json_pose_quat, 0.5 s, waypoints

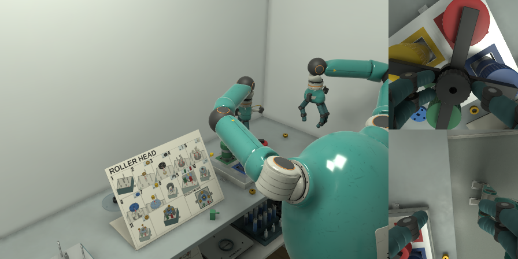R 370 -269 243, -3 0 -100, -99 -14 3, 60, tips 0 -39 146, 12 38 147, -12 38 147. L 535 -38 171, 1 0 -100, -90 44 0, 42, tips 0 30 145, 12 -29 146, -12 -28 146. Base. Camera -626 893 979, 76 -45 -46, -52 -85 -4
{"right": {"position": [0.370, -0.269, 0.243], "rotation": [0.011, 0.756, -0.654, -0.009], "gripper": 0.060, "thumb": [0.000, -0.039, 0.146], "index": [0.012, 0.038, 0.147], "middle": [-0.012, 0.038, 0.147]}, "left": {"position": [0.535, -0.038, 0.171], "rotation": [0.002, -0.529, 0.848, -0.001], "gripper": 0.042, "thumb": [0.000, 0.030, 0.145], "index": [0.012, -0.029, 0.146], "middle": [-0.012, -0.028, 0.146]}, "base": [0.000, 0.000, 0.000]}

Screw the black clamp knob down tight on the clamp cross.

{"right": {"rotation": [0.011, 0.756, -0.655, -0.007]}, "left": {"position": [0.535, -0.040, 0.171], "rotation": [0.001, -0.900, 0.437, -0.002], "gripper": 0.046, "thumb": [0.000, 0.032, 0.145], "index": [0.012, -0.031, 0.146], "middle": [-0.012, -0.032, 0.147]}}
